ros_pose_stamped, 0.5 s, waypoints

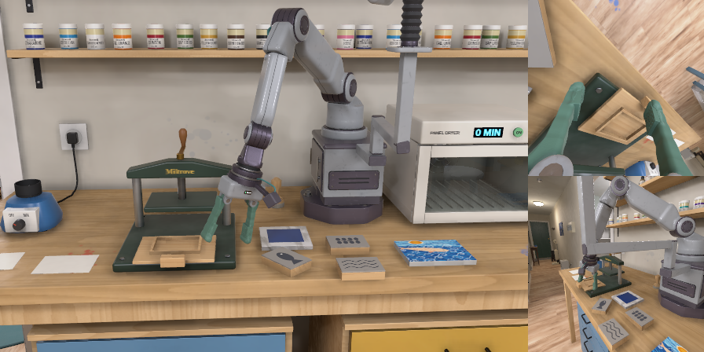R 317 358 84, 30 4 -95, 82 50 28, 82. Camera 302 1317 491, -6 -96 -28, -100 6 0
pose: {position: {x: 0.3170, y: 0.3580, z: 0.0837}, orientation: {x: 0.492, y: 0.857, z: 0.093, w: 0.120}}
gripper: {position: 0.0818}

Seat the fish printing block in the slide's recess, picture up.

pose: {position: {x: 0.2331, y: 0.3436, z: 0.0710}, orientation: {x: 0.424, y: 0.881, z: 0.153, w: -0.144}}
gripper: {position: 0.0918}
